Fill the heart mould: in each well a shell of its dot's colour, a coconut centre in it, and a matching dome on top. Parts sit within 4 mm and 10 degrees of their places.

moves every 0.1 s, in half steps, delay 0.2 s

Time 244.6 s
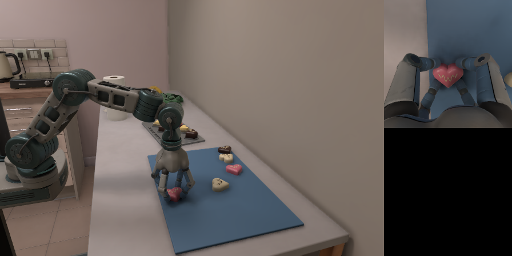C522 R480625426500600500591500459051t500466657i535500657m500536657r465500658e411541432

R496436533500512500500
R494432563500524500500
R488446597500534500500
R484466618500542500500
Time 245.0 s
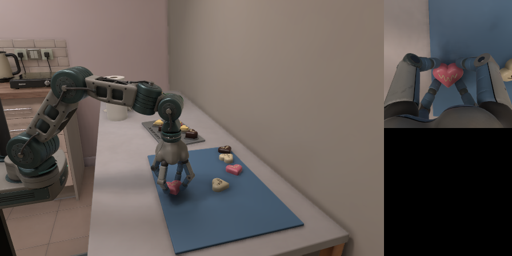C522 R480619427500600500590500457051t500466657i535500657m500536657r465500658e409538433

R484484628500548500500
R485494629500548500500
R485498632502548501500e502498554
R484500630502548501500e504500554
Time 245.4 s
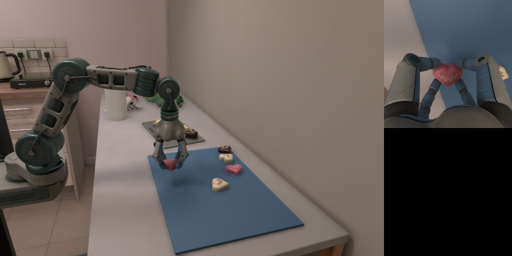C522 R477609451501600500573499432051t500466657i535500657m500536657r465500658e406533444

R484500630500548500500e506500558
R484500630500548500500e508500562
R484500630502548501500
R485500629503548500500
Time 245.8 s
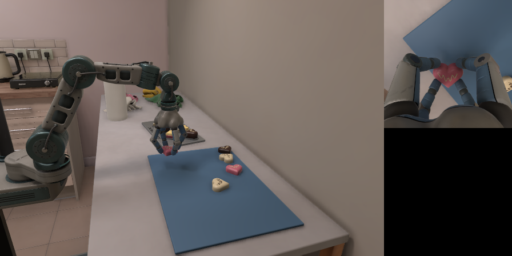C522 R474609478500600500545500411051t500466657i535500657m500536657r465500658e406533456

R485500629501548498500
R485500629500548500500
R485500629500548500500
R484502628500546500500
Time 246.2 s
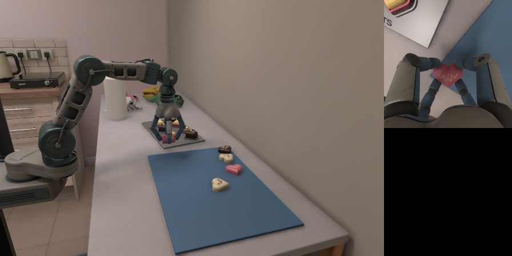C522 R471609505500600500512500401051t500466657i535500657m500536657r465500658e409534470

R484504618501544498500
R486510603501538498500e513526566
R492522572500528500500e511524549
R495528543500516500500
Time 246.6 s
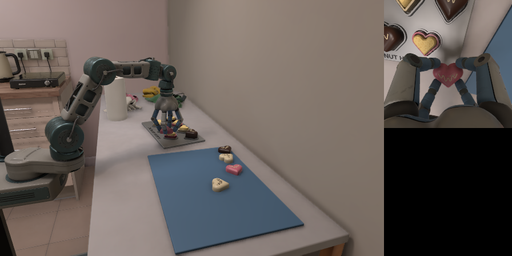C522 R468609532500600500479500402051t500466657i535500657m500536657r465500658e411537488

R499518520
R499506504
hold
Ri495501499m501493498r507501498
